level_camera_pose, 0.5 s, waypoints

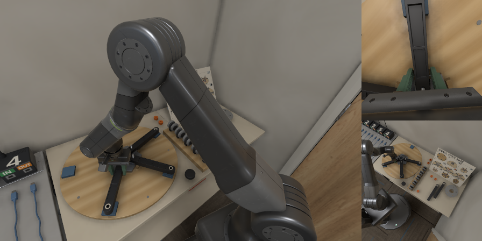R -210 611 416, 0 100 0, -100 0 -5, 39. Base. Camera 641, 5 61 79, 100 -9 0
R448653354500600500400500495039 B500500500

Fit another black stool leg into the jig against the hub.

R448647354500600500400500495037
